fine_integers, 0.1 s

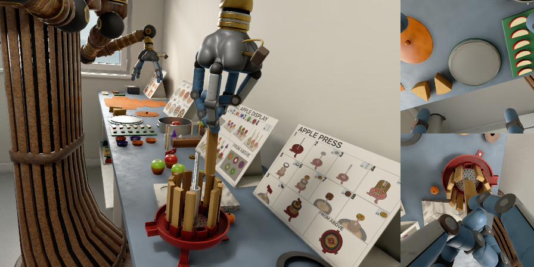R 557 -668 343, -4 3 -100, -91 42 5, 0, tips 0 34 121, 17 -2 180, -2 17 179, 18 0 148. L 216 599 288, 0 0 -100, 71 -71 0, 195, tips 0 110 179, 110 0 179, 0 -110 179, -110 0 179. Base. Camera 495 -1229 479, 5 96 -28, 100 -2 9
55655,-66785,34346,16770,-26321,-784,0,0,3432,12051,1737,-157,17968,-166,1667,17943,1791,13,14753,21646,59935,28752,29018,11995,61,19540,0,10975,17883,10984,0,17878,-2,-10982,17880,-10981,0,17880,0,0,0

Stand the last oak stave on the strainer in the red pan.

55685,-66704,31312,16743,-26324,-639,0,0,3417,12118,650,628,17395,596,612,17385,1844,20,14631,21646,59952,28740,29008,11994,39,19540,0,10975,17883,10984,0,17878,-2,-10982,17879,-10981,0,17880,1,-12,-1
